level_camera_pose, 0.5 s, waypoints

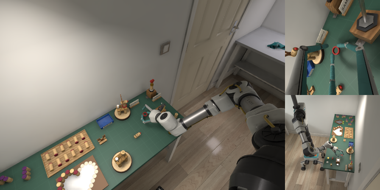R 16 888 600, -41 66 63, 37 75 -55, 35, tips 0 -23 199, 22 12 200, -22 12 200. Base. Camera 940, 0 76 65, 100 0 0
R504722400459566563537575445035t500500500i500500500m500500500 B500500500

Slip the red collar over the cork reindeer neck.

R497699382453567558542575448033i498501500m503499499
